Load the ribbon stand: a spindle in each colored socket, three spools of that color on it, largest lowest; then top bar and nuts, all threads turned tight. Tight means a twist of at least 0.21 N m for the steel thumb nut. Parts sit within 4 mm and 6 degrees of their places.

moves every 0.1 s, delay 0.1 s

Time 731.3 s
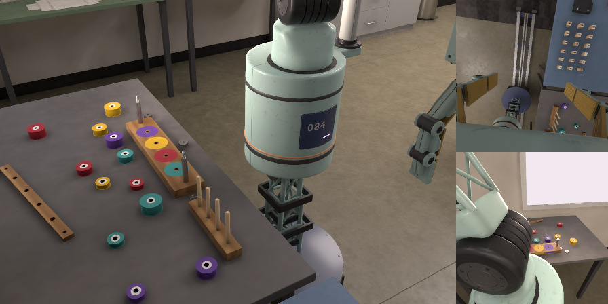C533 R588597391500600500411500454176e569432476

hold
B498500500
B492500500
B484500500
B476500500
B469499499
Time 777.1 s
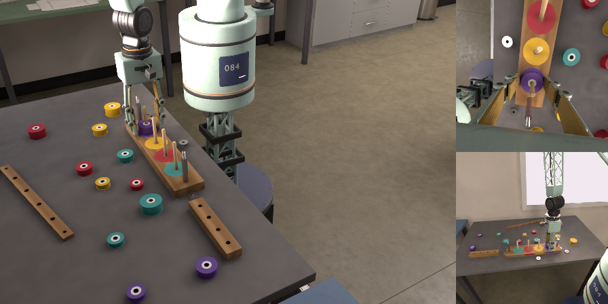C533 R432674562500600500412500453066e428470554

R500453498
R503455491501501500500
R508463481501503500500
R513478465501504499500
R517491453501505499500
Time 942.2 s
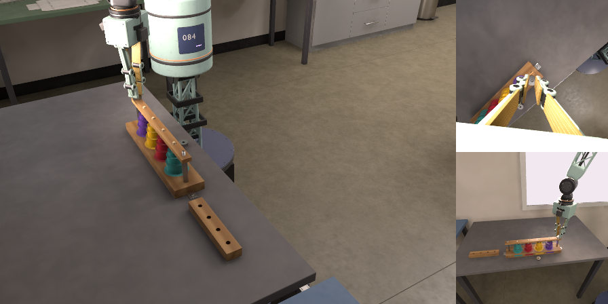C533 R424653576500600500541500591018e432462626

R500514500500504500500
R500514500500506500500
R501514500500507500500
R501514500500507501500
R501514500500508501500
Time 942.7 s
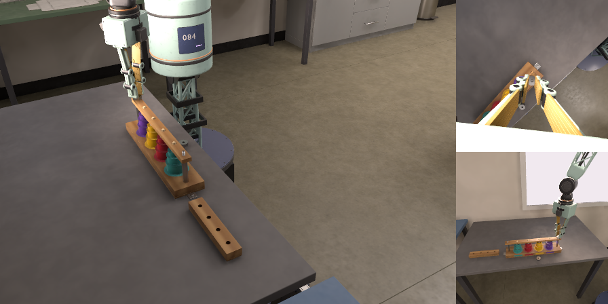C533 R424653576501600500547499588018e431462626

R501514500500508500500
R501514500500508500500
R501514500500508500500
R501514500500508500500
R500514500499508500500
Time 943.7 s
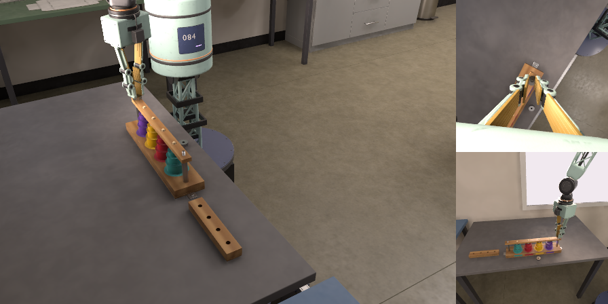C533 R424653576500600501568499574018e432462626

hold
R501516499
R501518499
R501520499
R501522499
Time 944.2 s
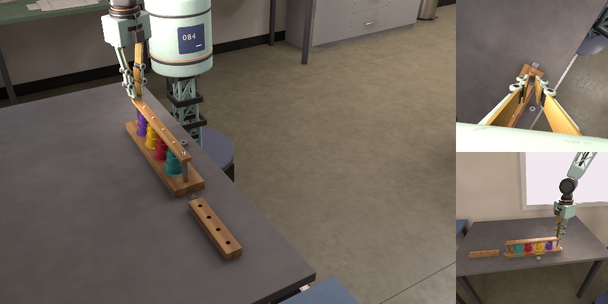C533 R424653576500600500568500573018e432462626

R501523499500502500500
R501523499500503500500
R501523499500505500500
R501523499500506500500
R501523499499507500500
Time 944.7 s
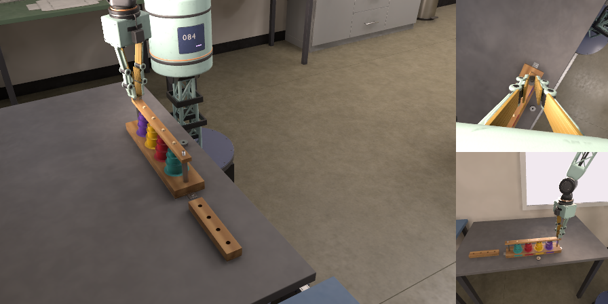C533 R424653576500600501570499572018e432462626

R501523500499507500500
R501523499500507500500
R501523499500507500500
R501523499500507501500
R501523499500507501500
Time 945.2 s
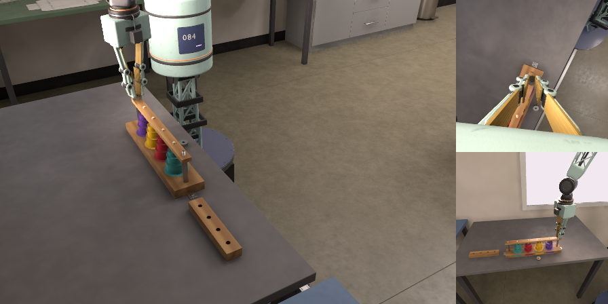C533 R424653576501600500576499565018e431462626

R501523499500507500500
R501523499499507500500
R501523500499507500500
R500501498500499500500
hold
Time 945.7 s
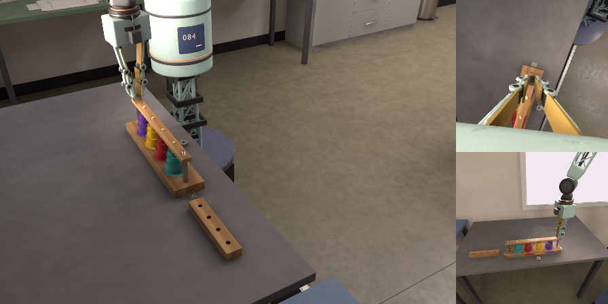C533 R424653576500600500581500558018e432462626

hold
R500503501500501500500
hold
R500502500500500500522
R500501500
R500500501500501500500
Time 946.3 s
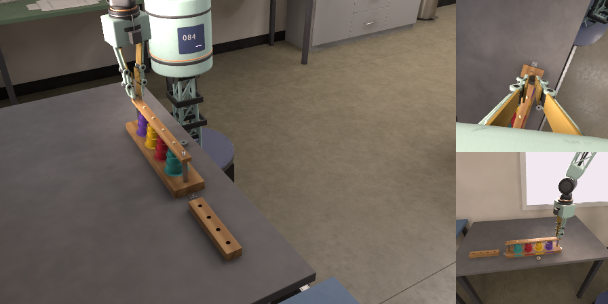C533 R424653576500600501579499561018e432462626

R500499501500505500500
R500500501500509500500
R500500500500511500500
R500500500500510500500
R500500500500506500500
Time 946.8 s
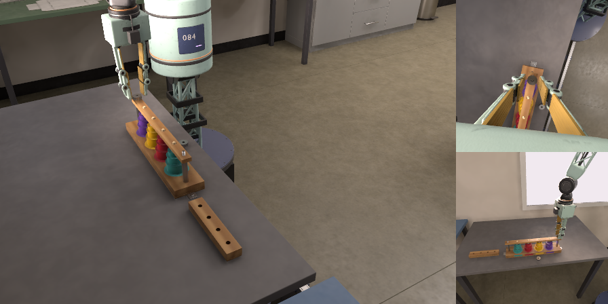C533 R424653576501600501586499551040e431462627

R500501500
R500504500
R500507500
R500508500
R500507500
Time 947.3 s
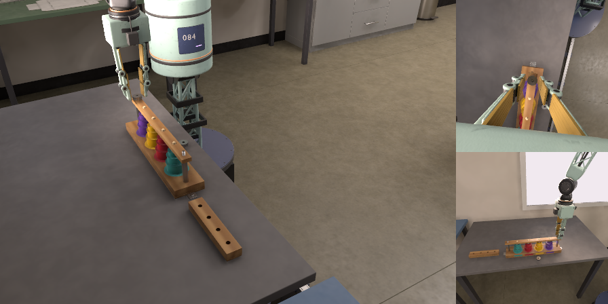C533 R424654576501600501588499547040e431463626

R500504500
hold
hold
R500500500500500500461
hold
hold
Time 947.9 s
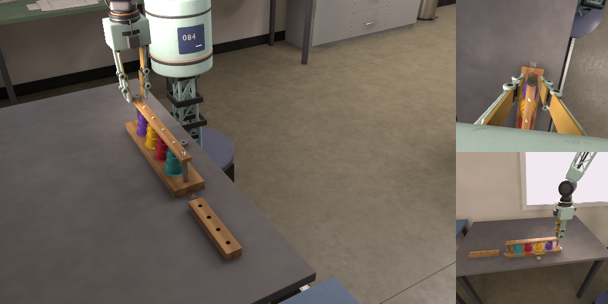C533 R424656576501600501588499547040e431464625

hold
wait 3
R499500499500501500500
R499500499500502500500
hold
R499500499500502501500
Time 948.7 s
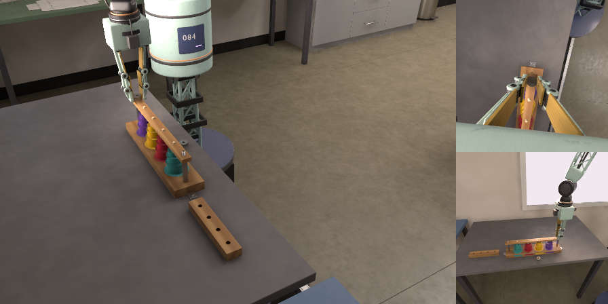C533 R424656576501600501589499546027e431464625

hold
R499500499500502500500
hold
hold
hold
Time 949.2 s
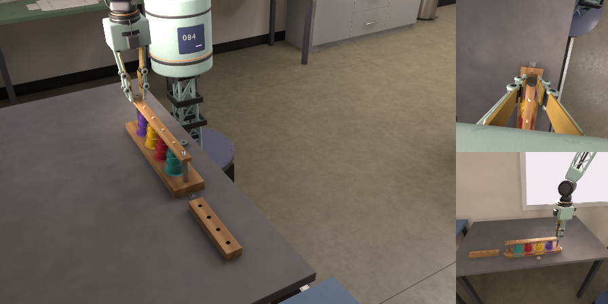C533 R424656576501600501589499545027e431464624

hold
R499500499499502500500
hold
R499500499500502501500
hold
hold
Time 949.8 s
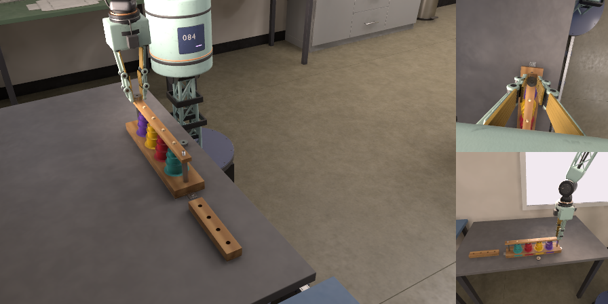C533 R424656576501600501590499544027e431464625

hold
R499500499499502500500
hold
hold
hold
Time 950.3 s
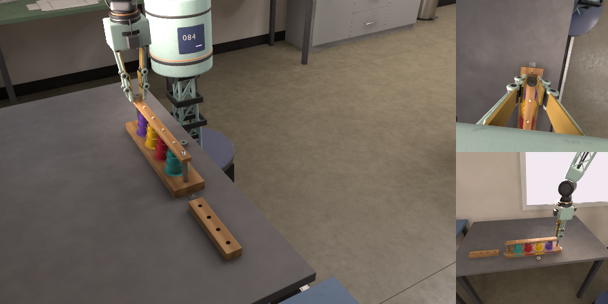C533 R424656576501600501590499543027e431464625

hold
R499500499500502500500
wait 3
R499500499499502500500
hold
hold
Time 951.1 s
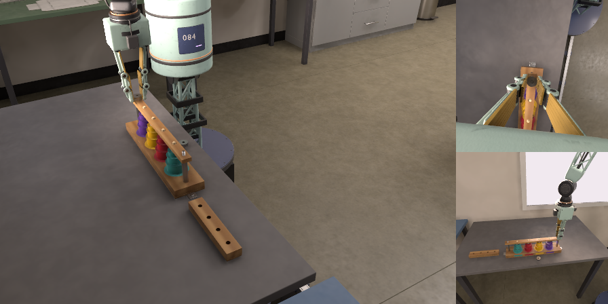C533 R424656576501600501591499542027e431464625

hold
R499500499500502500500
hold
hold
hold
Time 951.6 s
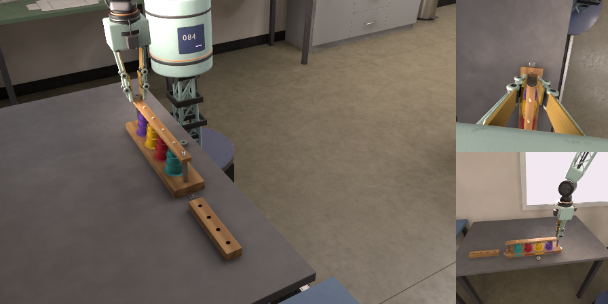C533 R424656576501600501591499541027e431464625

hold
R499500499500502500500
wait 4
R499500499500502501500
hold
hold
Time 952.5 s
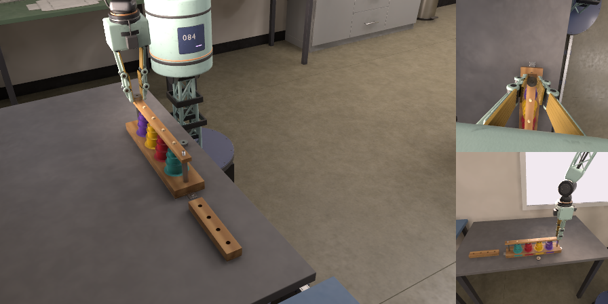C533 R424656576501600501591499540027e431464624

R499500499499502500500
hold
hold
hold
hold
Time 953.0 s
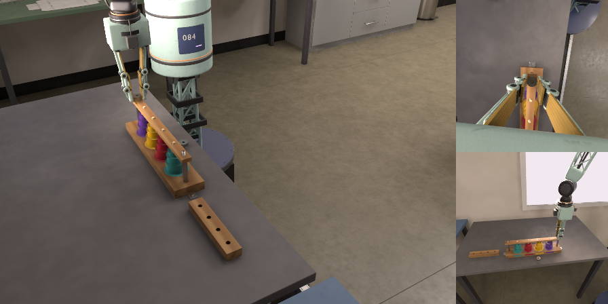C533 R424656576501600501592499539027e431464625

hold
R499500499499502500500
hold
hold
hold
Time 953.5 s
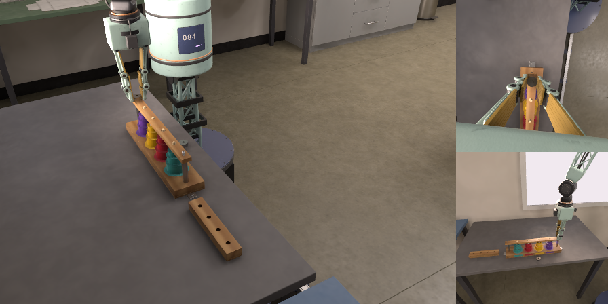C533 R424656576501600500592499539027e431464625

hold
R499500499500502500500
hold
hold
hold
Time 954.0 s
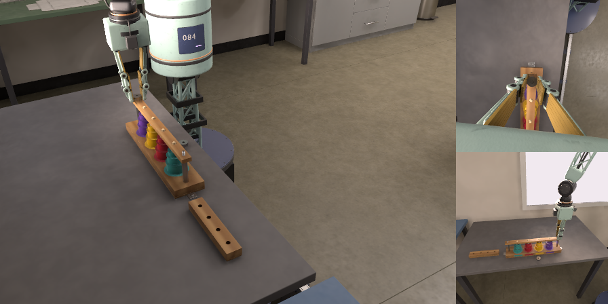C533 R424656576501600501593499538027e431464624

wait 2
R499500499500502500500
hold
R499500499499502501500
R499500499499502501500
R499500499500503500500
hold
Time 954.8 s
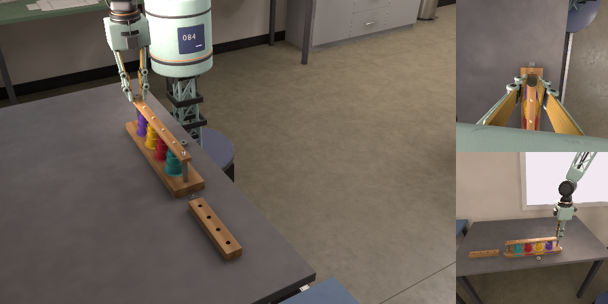C533 R424656576500600500593499536028e431464625

hold
R499500499499502501500
hold
R499499499500502500500
hold
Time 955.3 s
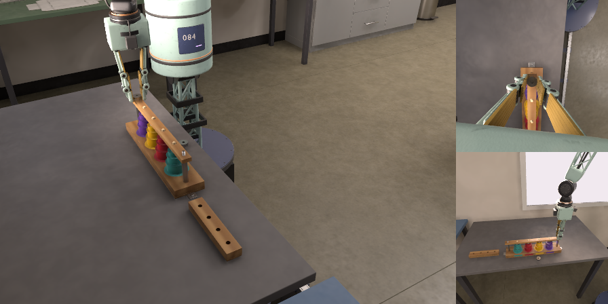C533 R424656576500600501594499534028e431465624

R499499499499502500500
R499499499499503500500
hold
hold
R499499499500502500500
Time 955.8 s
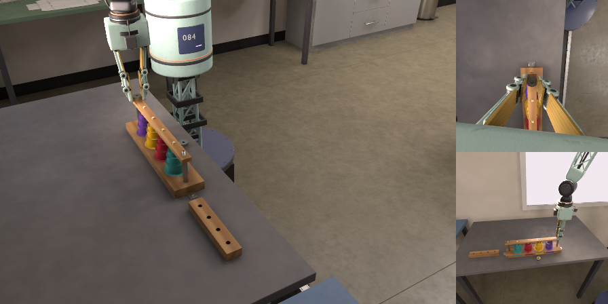C533 R424656576501600501595499532028e431464625

hold
R499499499500502500500
R499499499500503500500
R500499499500501500500
R500499499499494500500
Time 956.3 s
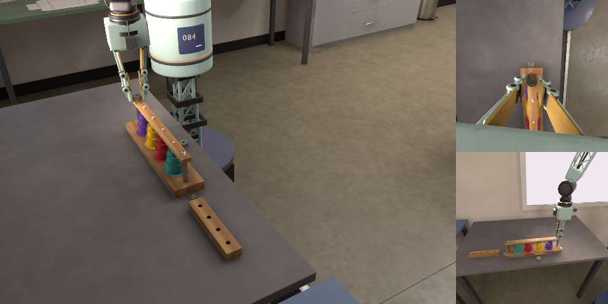C533 R424656576501600502595499531028e431465624

R499499499499488500500
R499499499499491501500
hold
hold
R499500500500501500500
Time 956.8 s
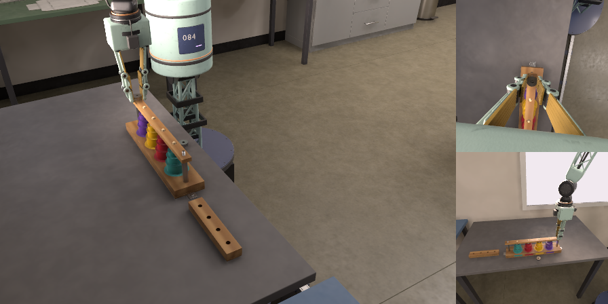C533 R425656576500600500591500542027e431464625

R499500500500502500500
hold
hold
R499500500500502500500
R499500500500503500500
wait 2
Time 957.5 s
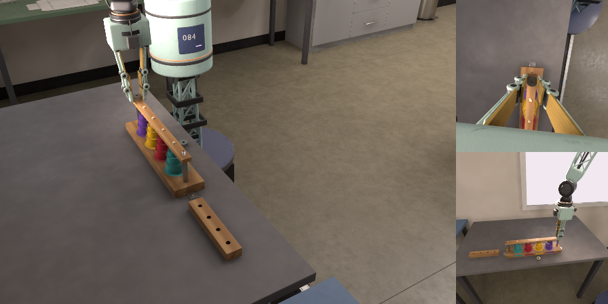C533 R425656576500600500592499540027e431464625

R499499500500503501500
hold
hold
R499500500500502500500
hold
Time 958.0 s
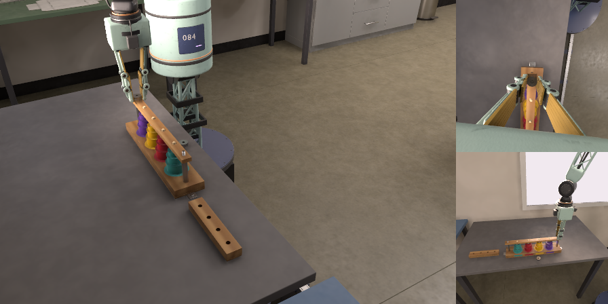C533 R425656576500600501592500538027e432464625

R499500500500503500500
hold
hold
R499500499500502500500
hold
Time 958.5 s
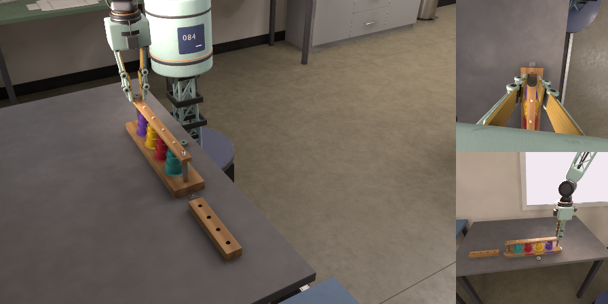C533 R424656576500600501593500537027e432464625

R499500499499503500500
hold
hold
R499499499501502500500
hold
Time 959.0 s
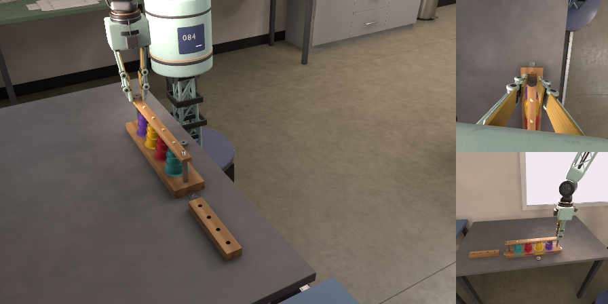C533 R424656576500600500594500535027e431464625

R499499499499502500500
R499499499499503500500
hold
hold
R499499499499502501500
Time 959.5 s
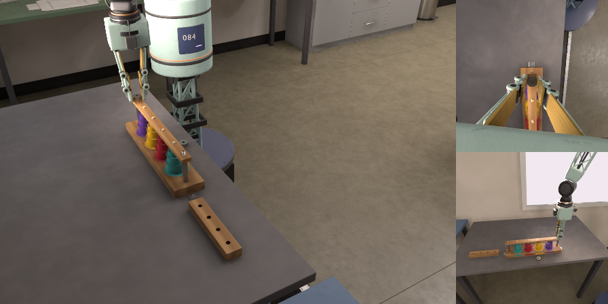C533 R424656576501600501594499533028e431464625

hold
R499499499500502500500
R499499499501502500500
R499499499500502500500
hold
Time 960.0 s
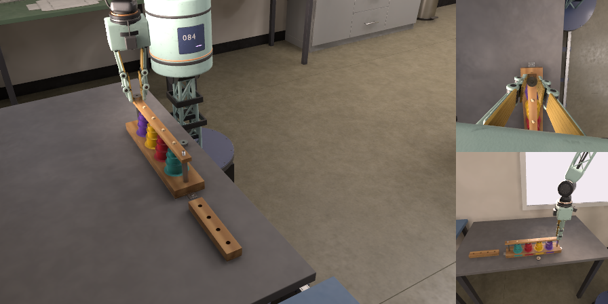C533 R424656576500600501595499531028e432465624

R499499499499502500500
hold
R499499499500502500500
hold
hold
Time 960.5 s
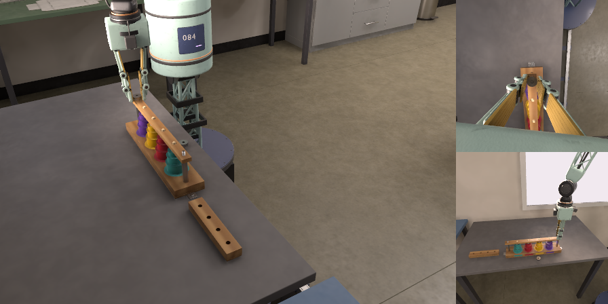C533 R424656576500600500595499530028e431464625

R499499499500501501515
hold
hold
hold
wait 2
R501490500500499500500
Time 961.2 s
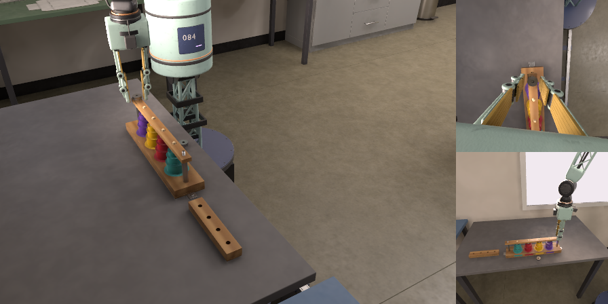C533 R424656576500600500596500529043e432464625

R503481499500496500500
R510482494500487500500
R517492488500477500500
R522499485501470500500
R525501484500466500500
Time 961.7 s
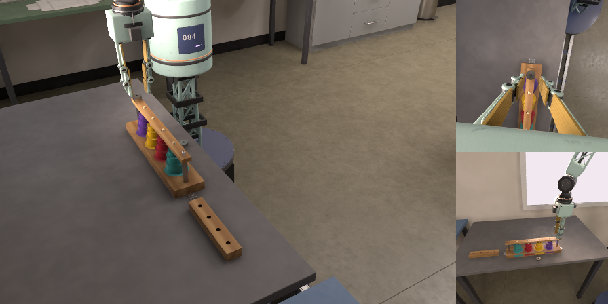C533 R428650573500600500588500547043e435460628

R526503482500464499500
R526505482500464499500
R526505482500464499500
R526507483499464499500
R526511483499464499500
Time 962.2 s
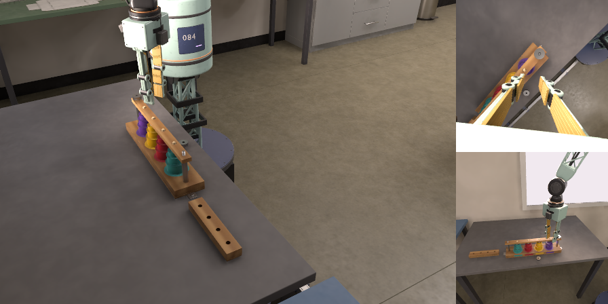C533 R442651564499600501540499592043e445465623

R526519483499464499500
R526531483499465499500
R525538483499466499500
R522540485499469499500
R519537487498473499500
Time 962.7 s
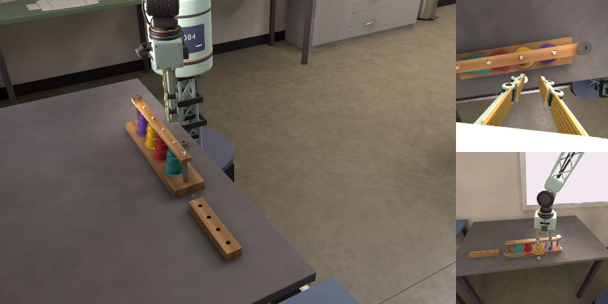C533 R456664554499600502473498596043e454477612

R513530491498482499500
R508523496498490499500
R503512498
hold
hold
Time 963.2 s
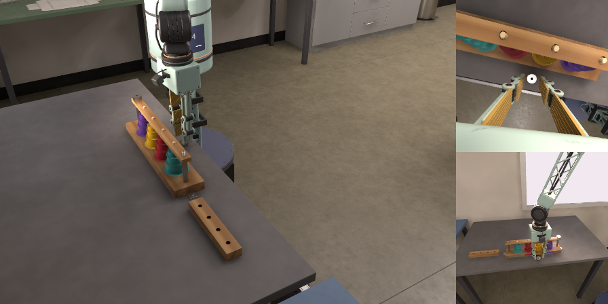C533 R462679550499600501445499584043e459489604

hold
R500506500500500500500
R500511500
R500514500
R500513500
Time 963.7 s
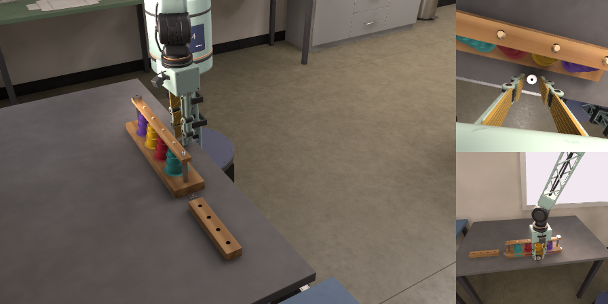C533 R462681550500600500446500584043e459491604

R500508500
hold
hold
hold
R500500500500500500460
